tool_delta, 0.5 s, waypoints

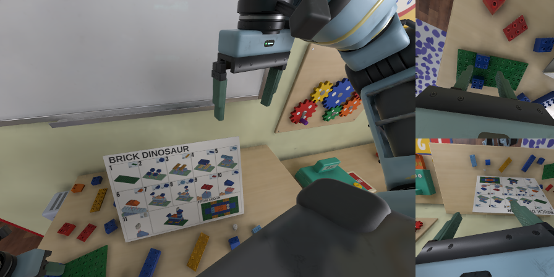R 74 131 255, 0 100 0, -88 0 -47, 110. L -424 505 41, -2 100 7, 91 -1 41, 51. Base. Camera 563, 0 65 76, 100 0 0

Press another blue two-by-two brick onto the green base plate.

R500500500 L702537516498535512500 B500500500
